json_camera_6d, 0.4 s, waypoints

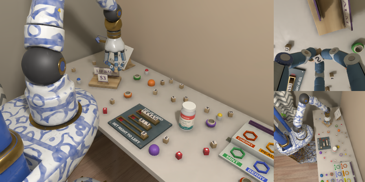R -97 -111 1056, 0 82 57, 85 -30 43, 13, tips 0 -15 147, 10 6 145, -14 8 147. Base. Camera 1361, 0 -83 -56
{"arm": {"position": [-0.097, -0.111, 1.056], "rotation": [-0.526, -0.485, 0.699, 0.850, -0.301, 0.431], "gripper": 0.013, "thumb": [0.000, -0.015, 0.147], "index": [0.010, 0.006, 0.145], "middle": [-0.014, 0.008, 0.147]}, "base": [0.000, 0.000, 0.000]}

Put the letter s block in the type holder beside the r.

{"arm": {"position": [-0.041, -0.012, 0.960], "rotation": [-0.853, -0.292, 0.434, 0.523, -0.477, 0.707], "gripper": 0.000, "thumb": [0.000, -0.010, 0.145], "index": [0.007, 0.005, 0.143], "middle": [-0.008, 0.001, 0.143]}, "base": [0.000, 0.000, 0.000]}
